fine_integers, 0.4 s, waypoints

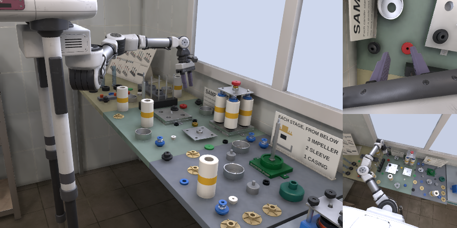R 839 232 133, 10 -23 -97, -93 -37 0, 41. Base. Camera -38 -1109 588, 47 80 -36, 87 -49 4
83940,23228,13305,24730,-16755,3176,4107,0,0,0

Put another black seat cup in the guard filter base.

89678,25902,12637,26879,-11928,5426,4107,-7,17,2
